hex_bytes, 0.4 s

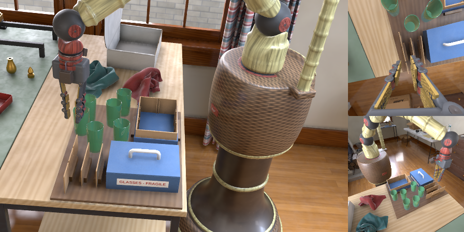R -222 738 1036, 1 100 0, 99 -1 -17, 24. Camera 1729, 6 57 82, 99 -11 0

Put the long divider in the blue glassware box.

77D79BBD28097EA633D0A
